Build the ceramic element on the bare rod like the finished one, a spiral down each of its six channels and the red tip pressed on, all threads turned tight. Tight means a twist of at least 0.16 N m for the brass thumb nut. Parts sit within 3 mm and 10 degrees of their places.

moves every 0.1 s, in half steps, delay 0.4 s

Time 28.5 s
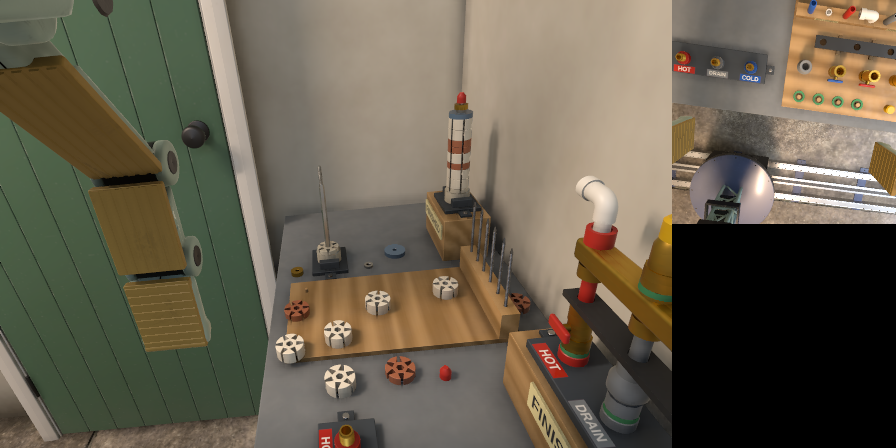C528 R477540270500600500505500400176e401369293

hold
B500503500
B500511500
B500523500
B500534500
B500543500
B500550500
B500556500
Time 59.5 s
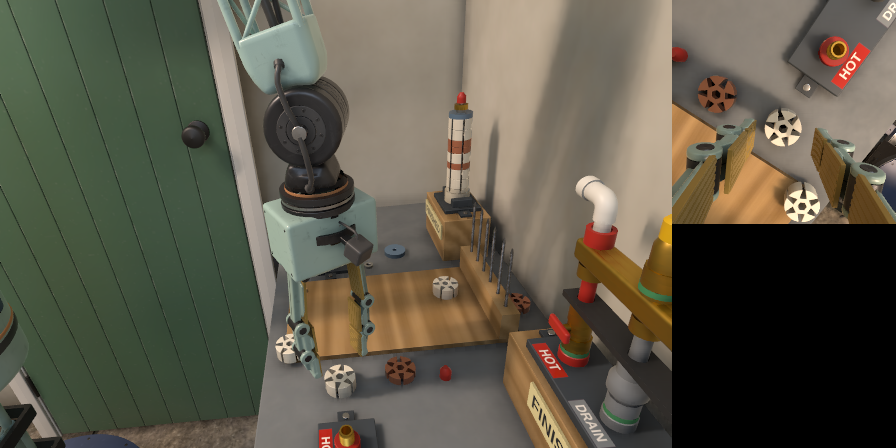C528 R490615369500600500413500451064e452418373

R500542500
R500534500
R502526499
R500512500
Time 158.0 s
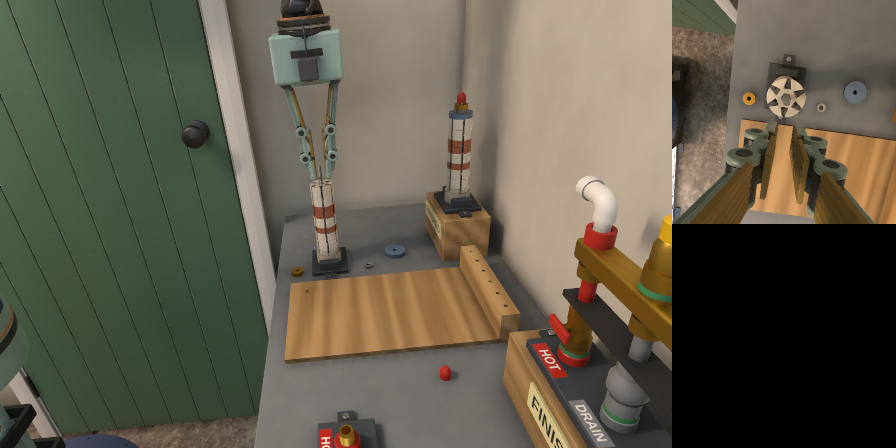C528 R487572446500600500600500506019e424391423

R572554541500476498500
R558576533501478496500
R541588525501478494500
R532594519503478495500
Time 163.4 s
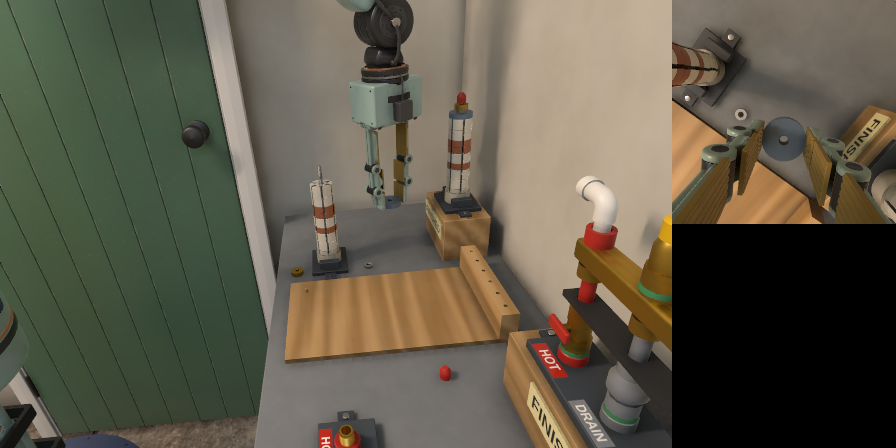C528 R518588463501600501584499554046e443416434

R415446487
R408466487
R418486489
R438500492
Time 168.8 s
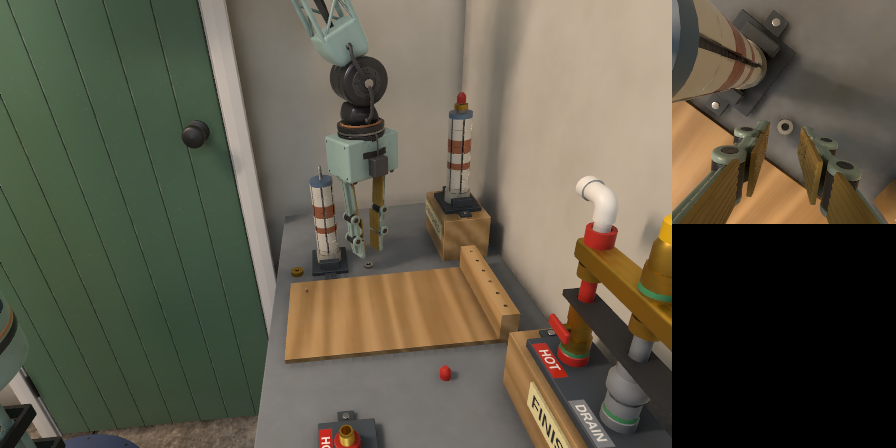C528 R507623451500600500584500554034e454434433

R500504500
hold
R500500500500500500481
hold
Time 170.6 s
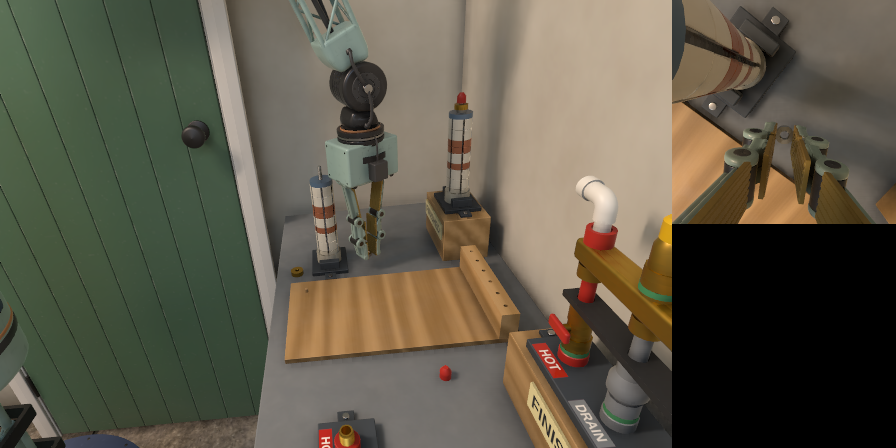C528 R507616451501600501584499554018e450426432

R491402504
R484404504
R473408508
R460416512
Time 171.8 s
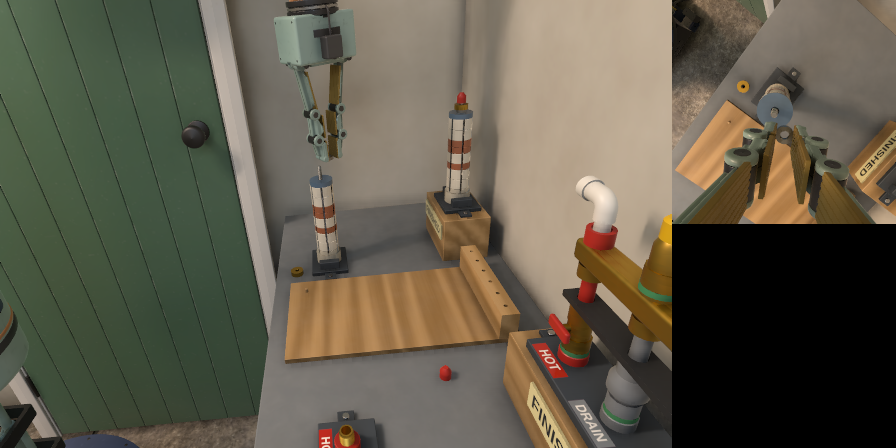C528 R488566457502600500584499554018e419388429

R500510498
R500522498
R500532500
R500534500
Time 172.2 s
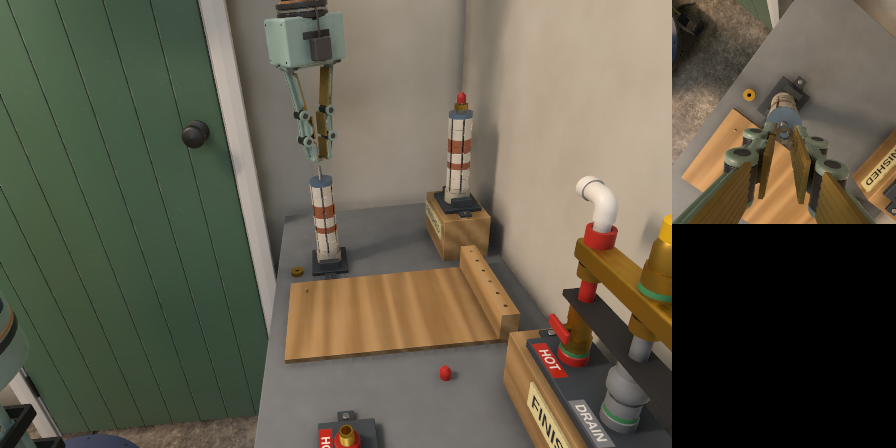C528 R486566458500600500584500554018e419388429

R500534500
R500530500
R500516500
R500504500500500500516
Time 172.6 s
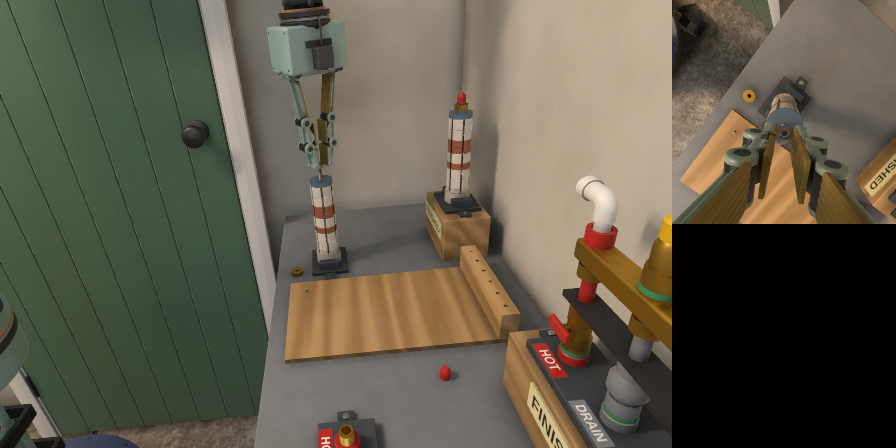C528 R486572458500600500584500554018e422392431

hold
hold
hold
hold
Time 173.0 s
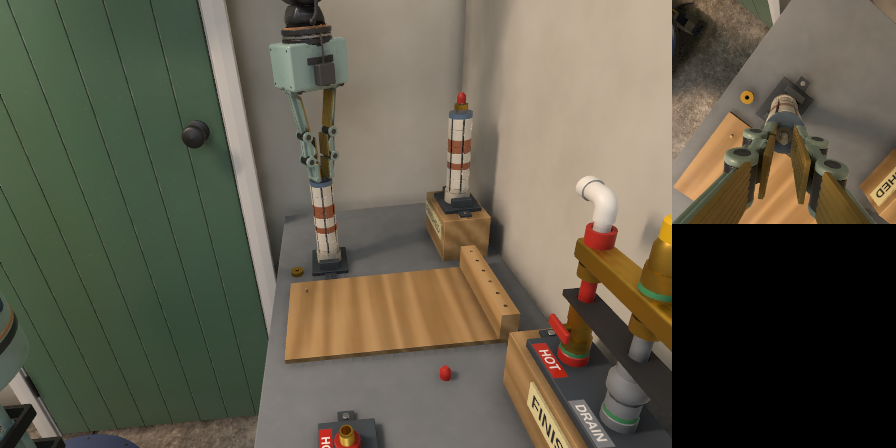C528 R486577458500600500584500554018e425395432

hold
hold
hold
R500474500500504500500
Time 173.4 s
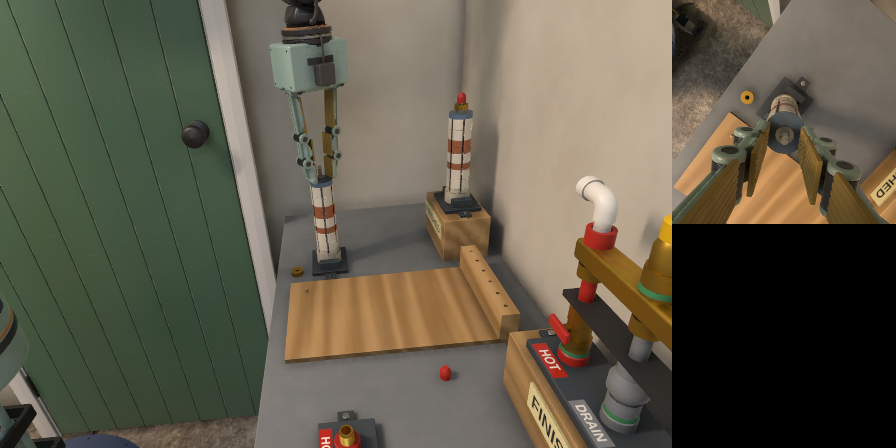C528 R486577458499600500584500554034e425395432

R498450500500510500508
R489444495500526500500
R478458490500540500500
R452474479500550500500
R425490469500554502500
R426510467500556502500
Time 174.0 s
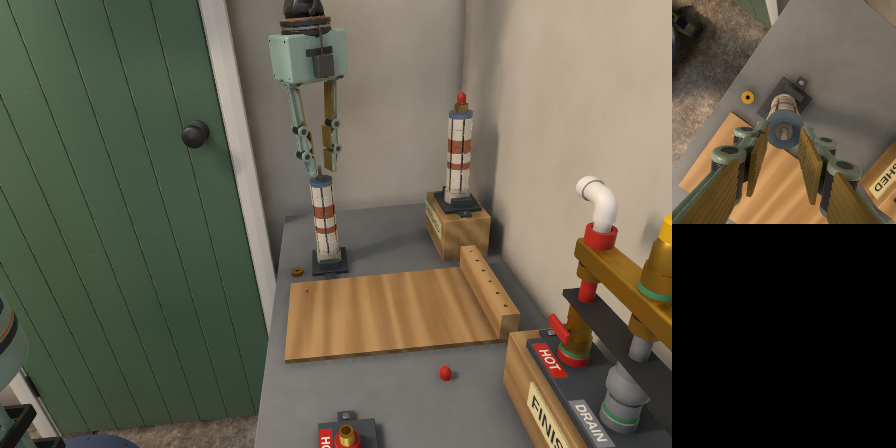C528 R484568457500600500589500546038e420389430

R439528472500558502500
R455552480500560502500
R470574488499560504500
R487590495499558504500
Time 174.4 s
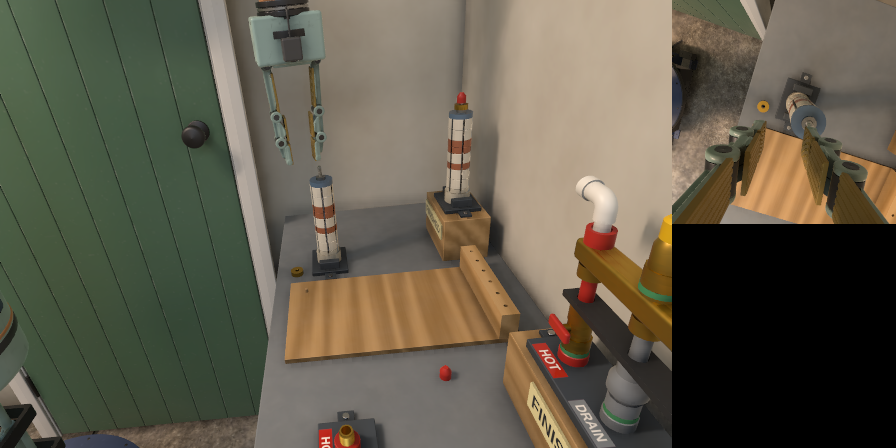C528 R473565452501600501599499512042e412382426

R497596497500558502500
R500600500500560500500
R500600500500560500500
R500598500500558500500
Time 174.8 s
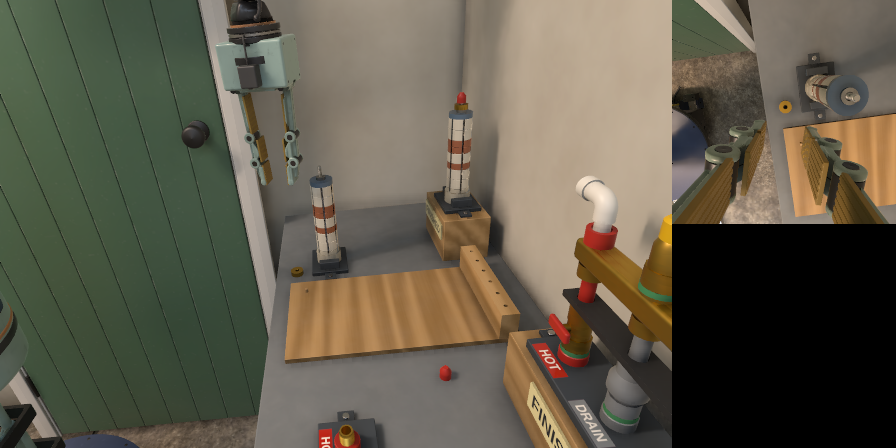C528 R465578449500600501594500467042e419389429

R500594500500556498500
R500576500500546498500
R498554500500534498500
R498528500500518498500
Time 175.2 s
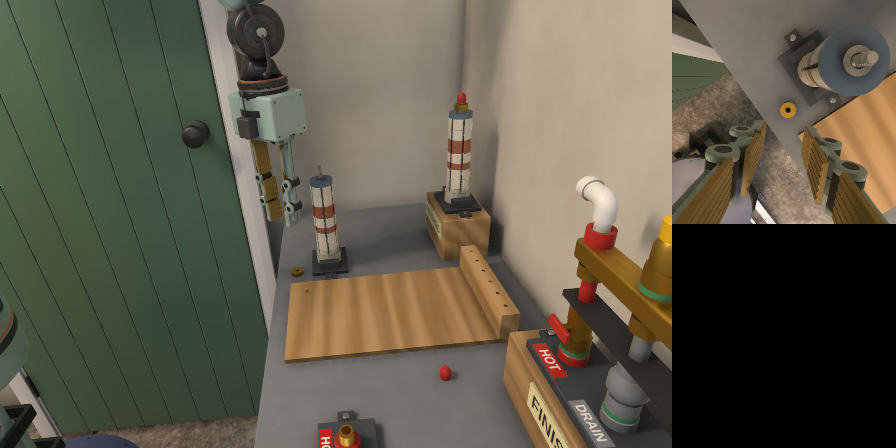C528 R464603448499600500565501424042e434406435

hold
hold
hold
R500518502500506500500
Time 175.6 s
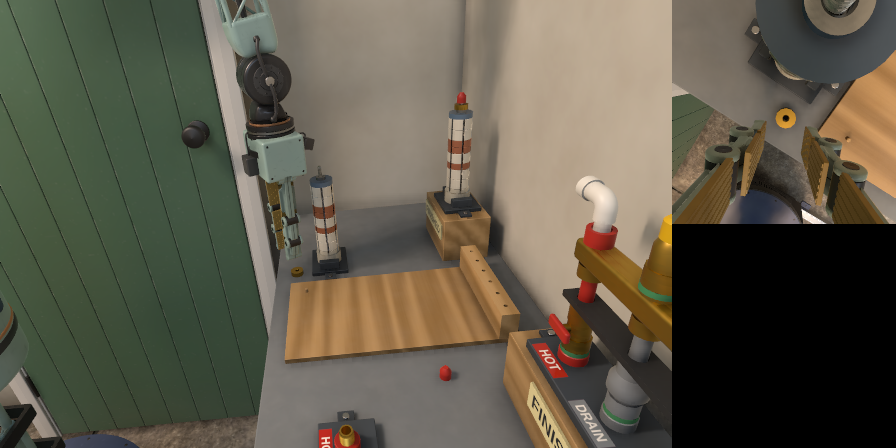C528 R464616448499600500543500410042e441416438

R500536502500514500500
R501548502500514500500
R500546500500510500500
R500536500
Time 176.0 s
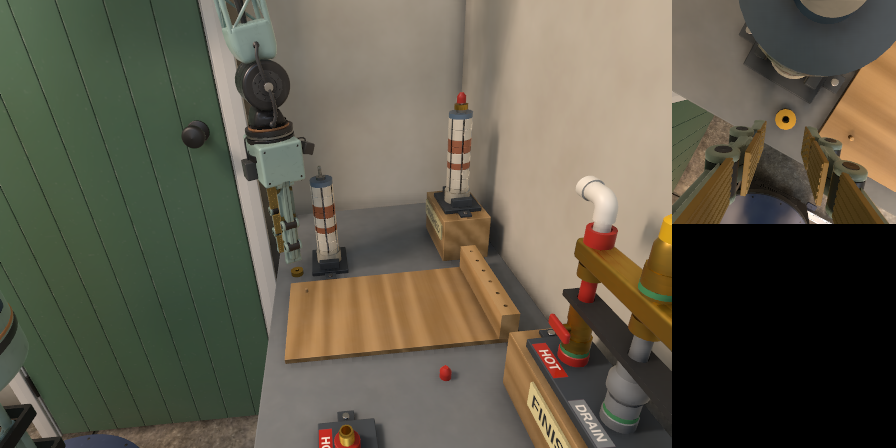C528 R464616448500600500542500409042e442417439

R500524500500502498500
R500510500
hold
hold
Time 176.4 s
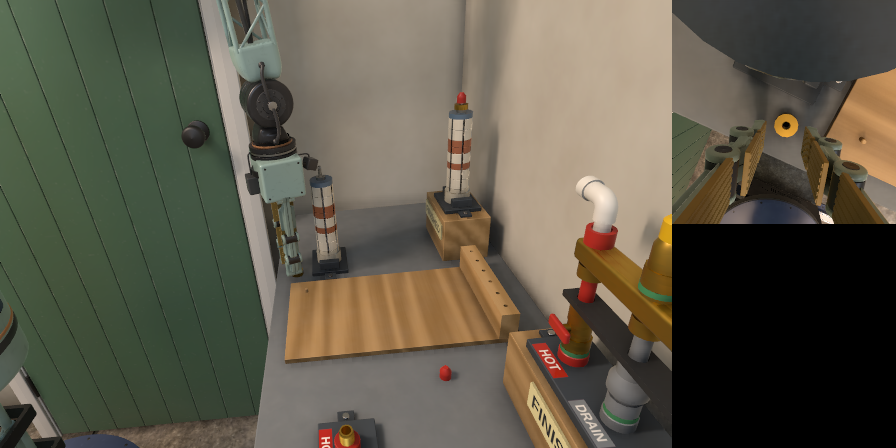C528 R464627449499600500534500406042e447426441

R500500500500500500481
hold
hold
hold
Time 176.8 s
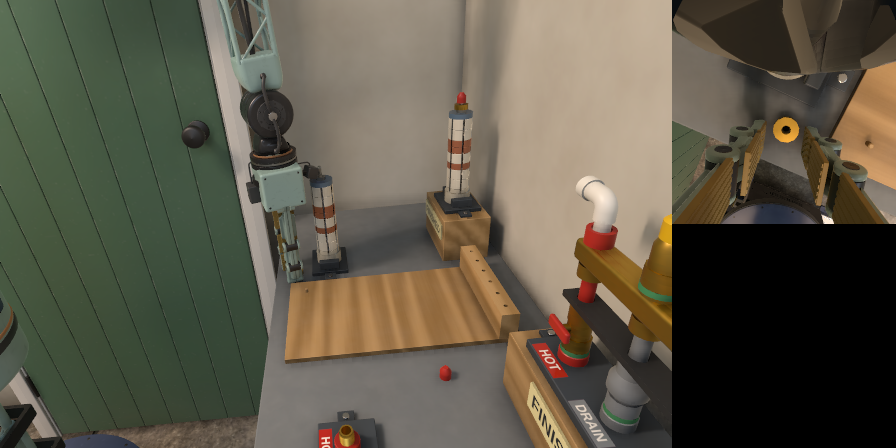C528 R464628449500600500534500406042e447427441

hold
hold
hold
hold
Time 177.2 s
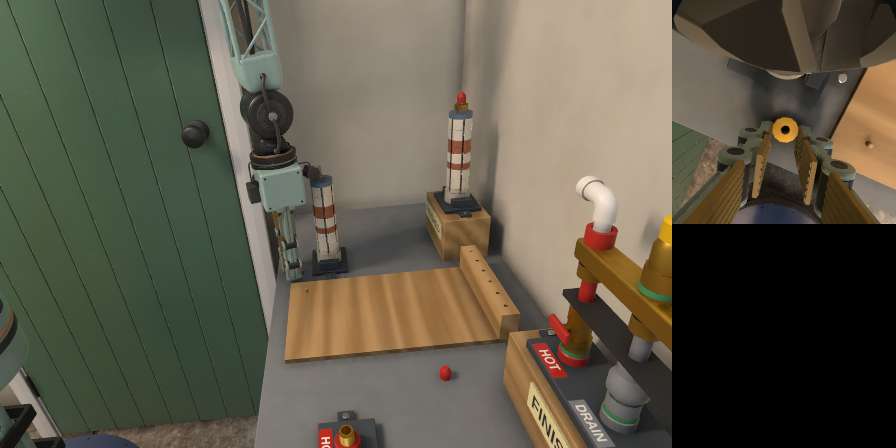C528 R464628449500600500533500406026e447427441

R500472500500496500500
R500444500500490500500
R498430500500470500500
R500434500500446502500
R500432500500436502500
R502430500500436502500
R504432501498438501500
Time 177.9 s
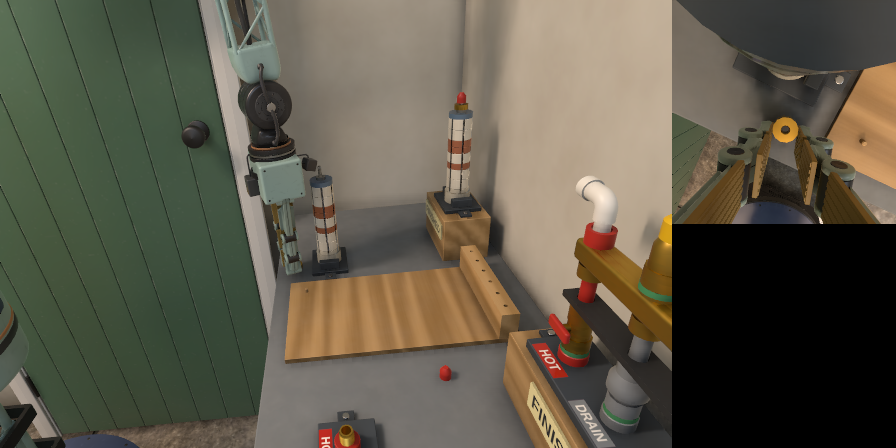C528 R464620449501600501540500408026e442418439

R504434501498438501500
R506434501500436500500
R509434504500436500500
R513434505500436502500
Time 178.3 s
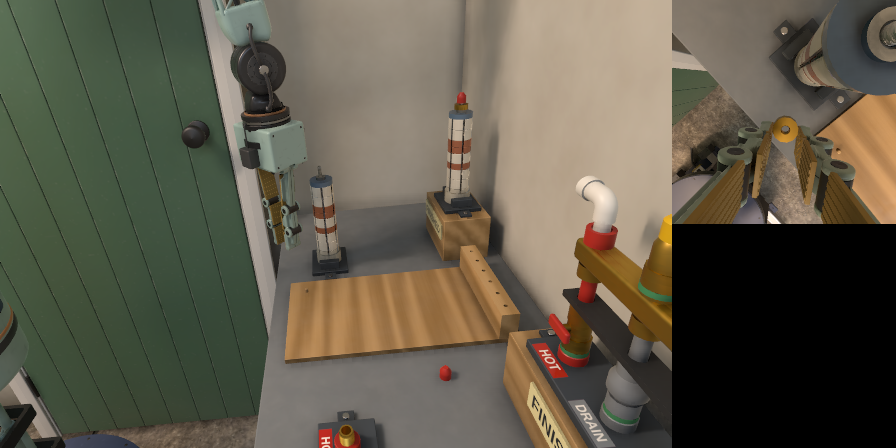C528 R465603449500600500581500442026e434406436

R515434506500436502500
R517434506500438502500
R519434507500438500500
R523440508500436500500
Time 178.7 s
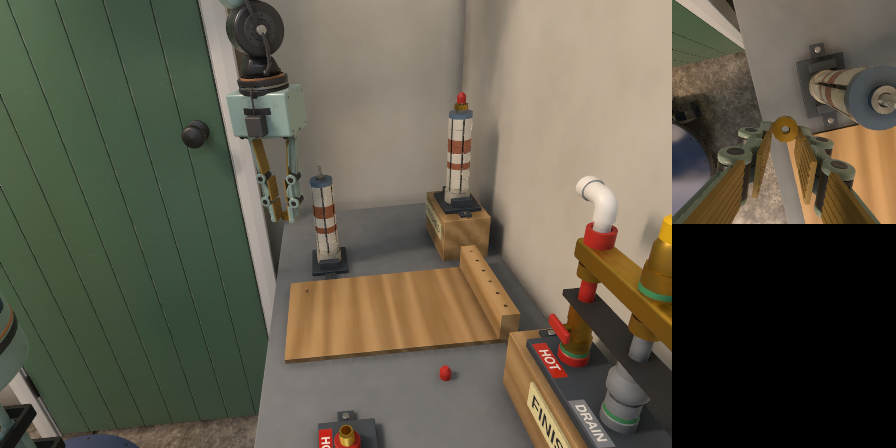C528 R466589450500600500599500488026e425395432

R529448509500436500500
R534460513500436500500
R537468516500436500500
R543480517500436498500
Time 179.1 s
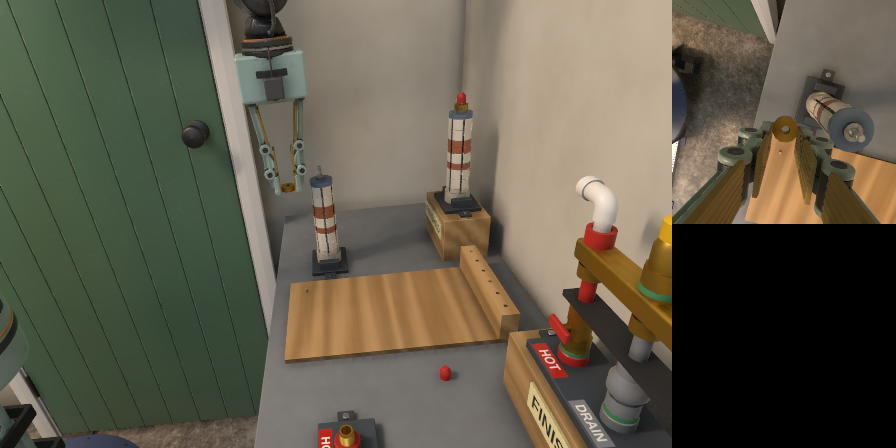C528 R470576451500600500595500530026e417387428

R549488519500438498500
R549498519500444498500
R543504517500452498500
R526504511500472498500
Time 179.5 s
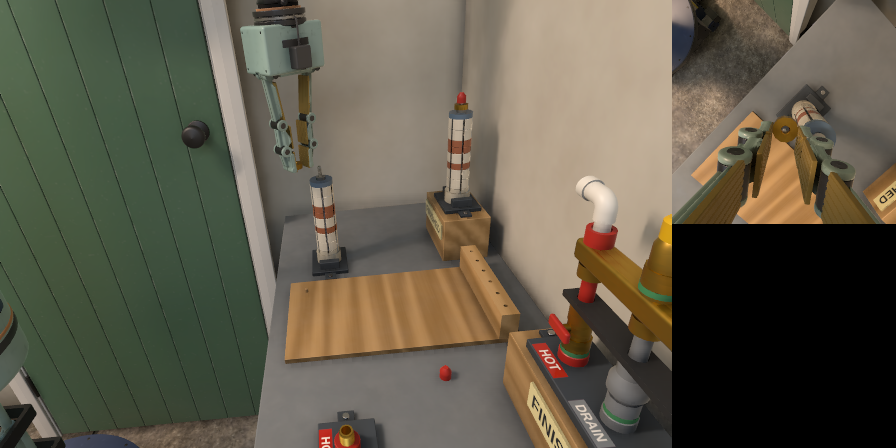C528 R478567454499600500569501572026e416386428

hold
hold
hold
R500510500
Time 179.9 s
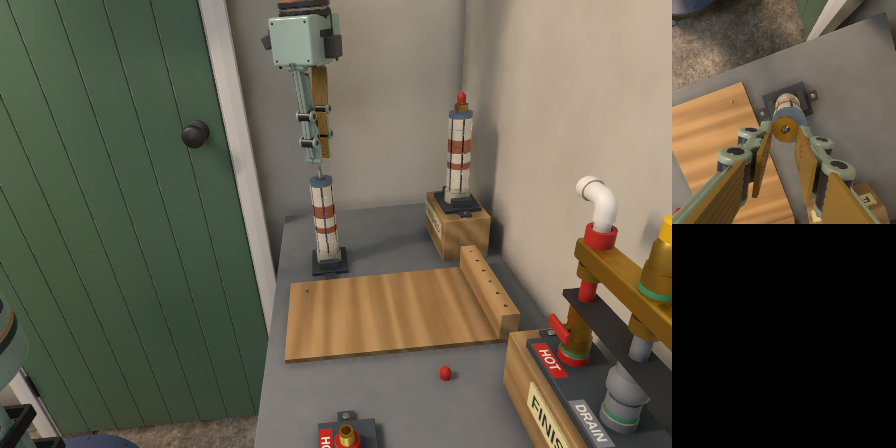C528 R488567458499600499535501594026e420390430

R500518500
R502524500
R500522500
R500522500
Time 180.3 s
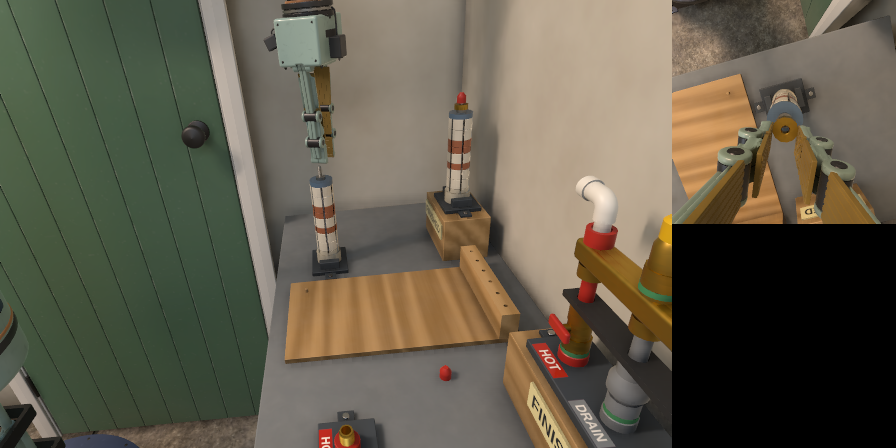C528 R487567458500600500535500594026e420390430

R500520500
R500512500
hold
hold
